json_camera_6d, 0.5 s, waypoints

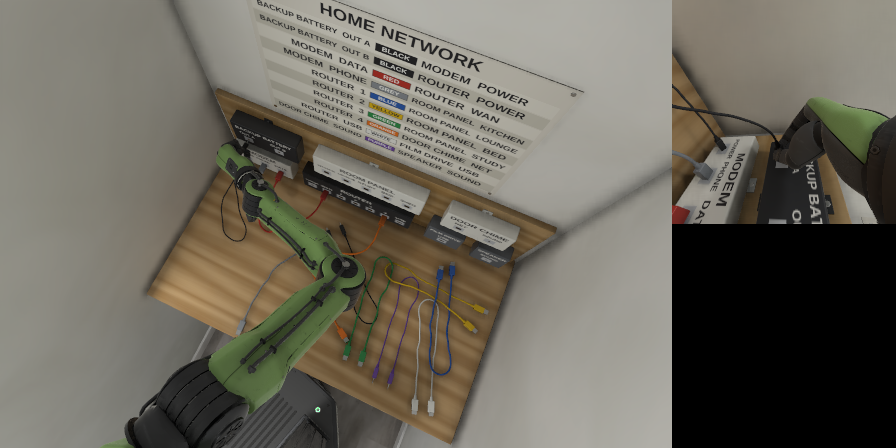R -246 -192 1183, 15 -52 84, -90 -42 -9, 0, tips 17 35 124, 16 57 126, 7 45 63, -10 44 55. Base. Camera 2063, -1 -31 -95
{"arm": {"position": [-0.246, -0.192, 1.183], "rotation": [-0.401, 0.743, 0.536, -0.903, -0.419, -0.095], "gripper": 0.000, "thumb": [0.017, 0.035, 0.124], "index": [0.016, 0.057, 0.126], "middle": [0.007, 0.045, 0.063], "ring": [-0.010, 0.044, 0.055]}, "base": [0.000, 0.000, 0.000]}

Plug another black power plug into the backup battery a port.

{"arm": {"position": [-0.243, -0.201, 1.185], "rotation": [-0.398, 0.736, 0.548, -0.902, -0.422, -0.090], "gripper": 0.001, "thumb": [0.017, 0.051, 0.119], "index": [0.019, 0.040, 0.120], "middle": [0.007, 0.045, 0.063], "ring": [-0.010, 0.044, 0.055]}, "base": [0.000, 0.000, 0.000]}
